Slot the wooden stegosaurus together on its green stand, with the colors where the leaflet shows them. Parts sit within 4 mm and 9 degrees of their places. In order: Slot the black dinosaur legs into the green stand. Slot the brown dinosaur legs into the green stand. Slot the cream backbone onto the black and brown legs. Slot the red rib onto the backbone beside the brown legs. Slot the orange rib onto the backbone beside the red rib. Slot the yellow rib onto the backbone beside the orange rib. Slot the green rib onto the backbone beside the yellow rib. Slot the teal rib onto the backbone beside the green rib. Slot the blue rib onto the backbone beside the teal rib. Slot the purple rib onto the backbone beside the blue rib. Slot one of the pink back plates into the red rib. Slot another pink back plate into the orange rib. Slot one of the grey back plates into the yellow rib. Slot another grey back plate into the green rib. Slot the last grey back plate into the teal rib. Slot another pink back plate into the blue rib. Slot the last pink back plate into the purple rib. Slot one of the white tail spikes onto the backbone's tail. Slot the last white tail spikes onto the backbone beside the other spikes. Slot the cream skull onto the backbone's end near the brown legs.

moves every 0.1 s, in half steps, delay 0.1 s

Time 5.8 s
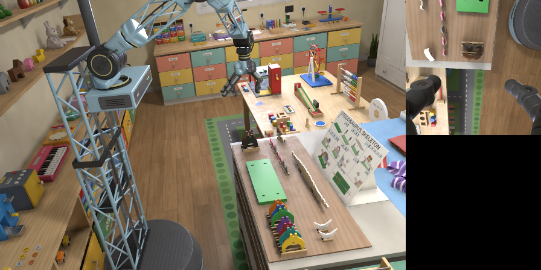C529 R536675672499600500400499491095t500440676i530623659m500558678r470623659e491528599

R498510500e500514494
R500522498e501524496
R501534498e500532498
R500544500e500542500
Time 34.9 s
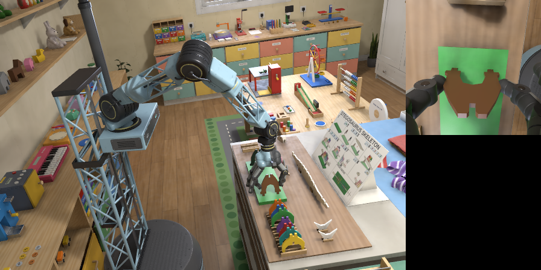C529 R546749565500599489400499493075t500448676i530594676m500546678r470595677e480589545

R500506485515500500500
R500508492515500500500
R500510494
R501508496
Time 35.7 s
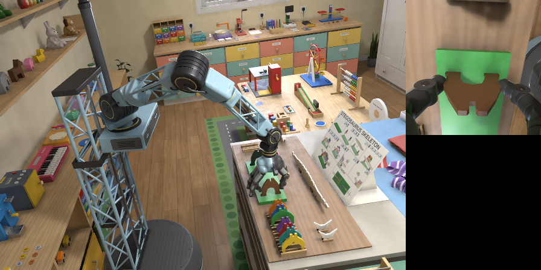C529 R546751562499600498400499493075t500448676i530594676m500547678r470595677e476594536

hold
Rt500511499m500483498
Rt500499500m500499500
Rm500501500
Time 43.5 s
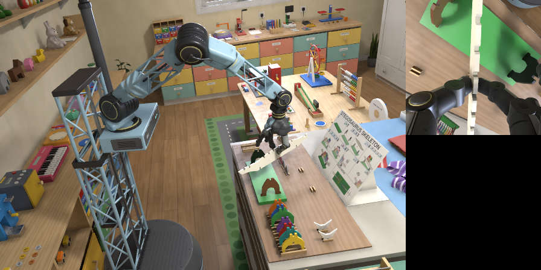C529 R558720593496600505446494584000t500488675i530598675m500510677r470595676e478573561

R468494506500540502500
R470494505500540502500
R472494503500542502500
R476496504500542500500
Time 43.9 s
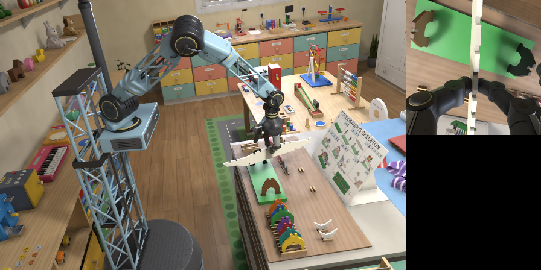C529 R552719594498600506472493596000t500488675i530598675m500510677r470595676e475567565

R479496505500540500500
R483496504500540500500
R484496504500542500500
R488498503500542500500
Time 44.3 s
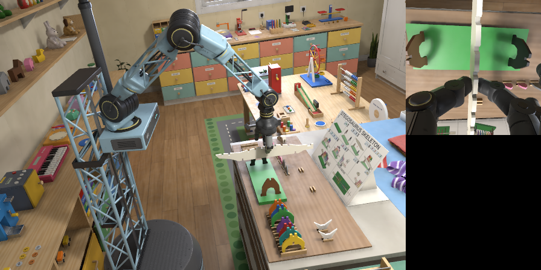C529 R548718594500600507501493600000t500488675i530598675m500510677r470595676e473563570

R490498502500540500500
R492498502500540502500
R495498503500540500500
R497498503500542500500
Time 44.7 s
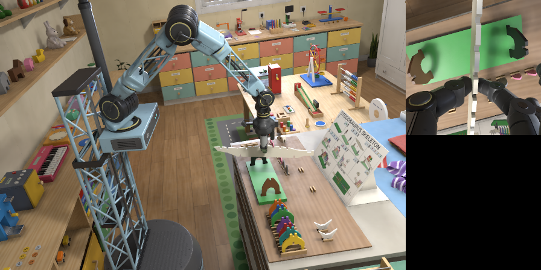C529 R546718595501600507530493595000t500488675i530598675m500510677r470595676e472560575

R495498503500542500500
R496498501500542500500
R497500503500540500500
R497498503500540500500
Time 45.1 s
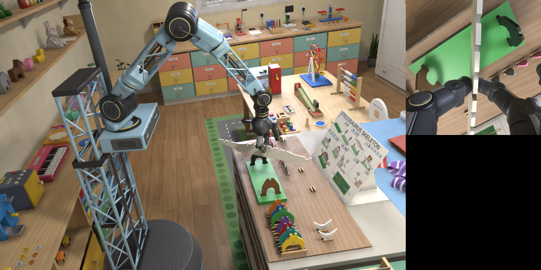C529 R546718595504600506556493582000t500488675i530598675m500510677r470595676e471558580

R496498501500542500500
R496498501500542500500
R497500503500542500500
R497500503500540500500
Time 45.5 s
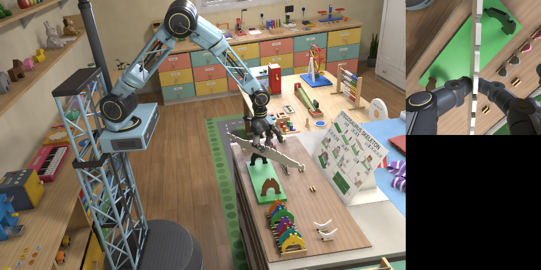C529 R545717596505600505578493562000t500488675i530598675m500510677r470595676e471556586

R497498503500540500500
R496498501500542500500
R496498501498542500500
R497498503498542500500
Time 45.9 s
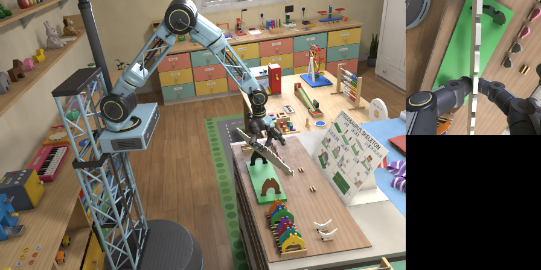C529 R544717596507600503593493537000t500488675i530598675m500510677r470595676e471555592

R497500503500540500500
R497508503500534500500
R496520501500526500500
R498528500500514500500
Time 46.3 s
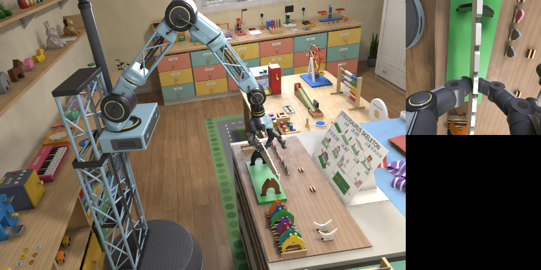C529 R544718596507600501599493512000t500488675i530598675m500510677r470595676e472555597

R500528500
R500516500
hold
hold
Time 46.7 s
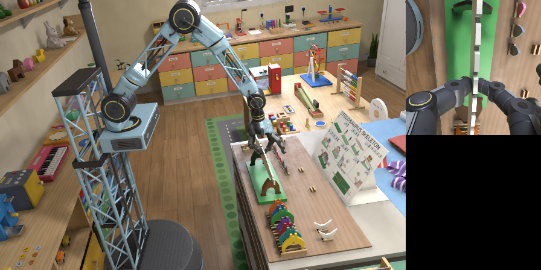C529 R544723596507600501599493508000t500488675i530598675m500510677r470595676e474557598

hold
hold
R500502498500500498500
R499506496501500496500
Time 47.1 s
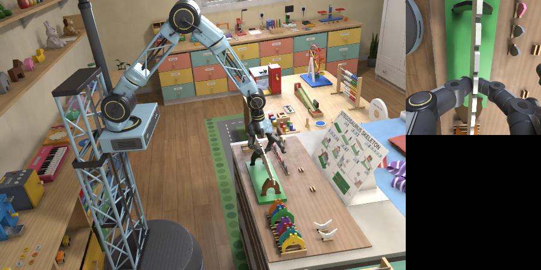C529 R544723597507600501599493508000t500488675i530598675m500510677r470595676e474557598

R500508492502500493500
R500510494500500494500
R499510496
R498512500
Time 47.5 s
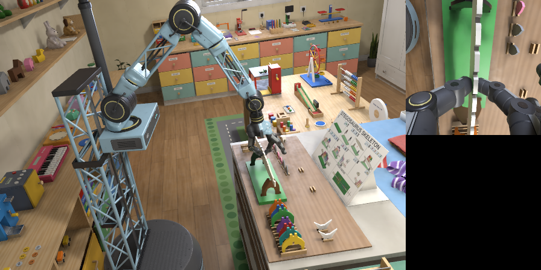C529 R544725595511599501599489508000t500488675i530598675m500510677r470595676e475558596

R500510500
R500510500
R500510500
R500510500
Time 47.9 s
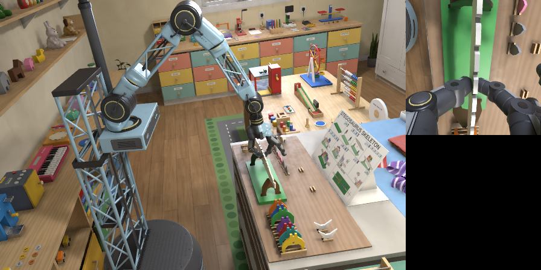C529 R544727595511599501599489508000t500488675i530598675m500510677r470595676e476559596

R500510500
R500510500
R498512500
R500510500
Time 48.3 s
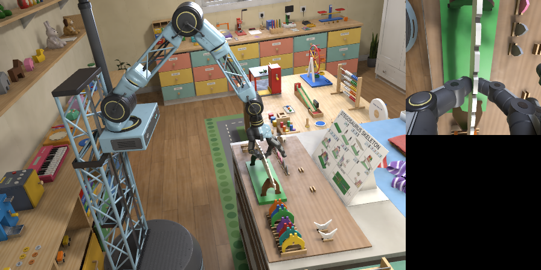C529 R544729595511599501599489508000t500488675i530598675m500510677r470595676e477560596

R500510500
R500510500
R500510500
R500508500
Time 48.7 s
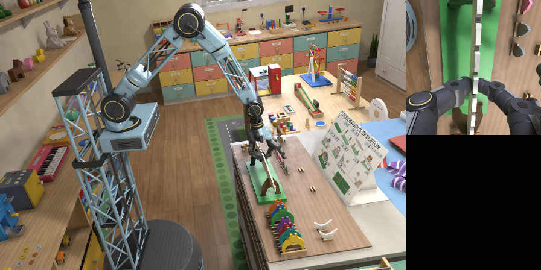C529 R544732595511599501599489508000t500488675i530598675m500510677r470595676e479562596

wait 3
Rt500520490i500499500m500468482
Rt500506498m500490496
Rt500499500i500501500m500500501
Ri500501500m500501500
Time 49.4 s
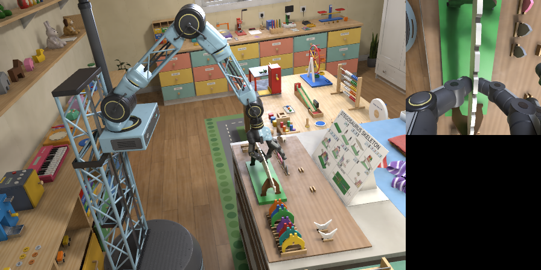C529 R544732595511599501599489508002t500487675i530598675m500512678r470595676e479562596

Rt500499499
Rm500500499
Rt500497500m500502499
Rt500497500
hold
Ri500509495m500501500r500510495
R500494500t500497501i500515491m500503501r500519489
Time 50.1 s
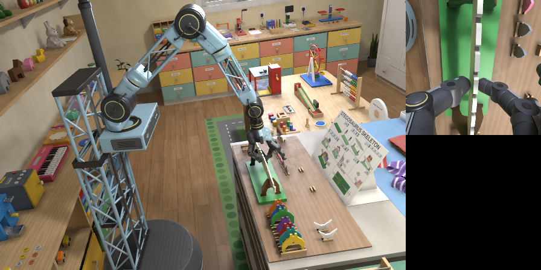C529 R544732595511599501599489508008t500483675i530600674m500515677r470597675e479562596

R500474500t500495501i500519487m500505501r500520488
R500456490i500516488r500518488
R503460454500500502500i500511491r500511492
R506482416t500498500i500507494r500507494
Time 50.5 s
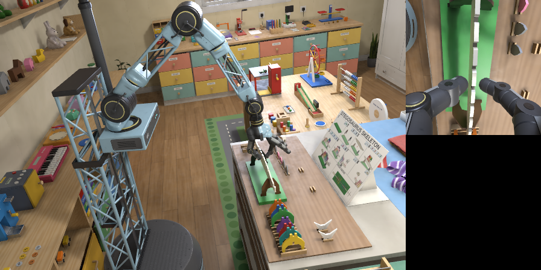C529 R544726593511599501599489508017t500479676i530621660m500519678r470620661e475558594

R512502390501502504500
R513508386501500504500r500503498
R511508386499500504500i500501499
R511508386t500498500m500502500
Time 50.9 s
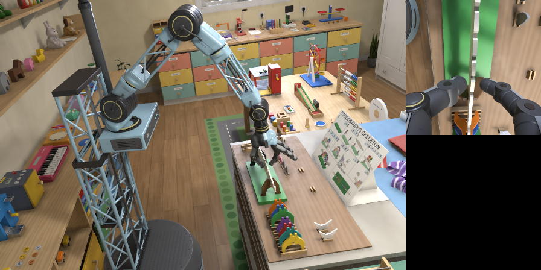C529 R546727570508600501599492508018t500478676i530624657m500520678r470625657e475562580

R511508386499500502500t500495500m500505500
R511510386499500504500t500491500m500508500
R510508384t500490500m500510500
R510510384499500504500
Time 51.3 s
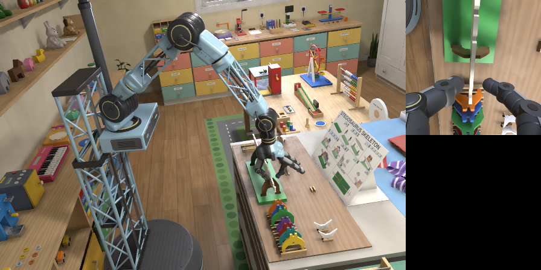C529 R548729547505600501600495508033t500471676i530624657m500527678r470624657e476567566

R508508385
R509510386499500502500
R511508386499500502500
R511508388
